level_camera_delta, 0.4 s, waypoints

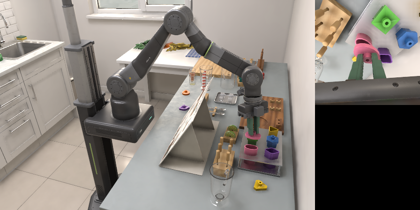R 349 669 910, 7 97 -21, 93 1 36, 16. Base. Camera 1685, -3 50 87, 100 6 0

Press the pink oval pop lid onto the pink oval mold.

R494515489497504498484 B500500500
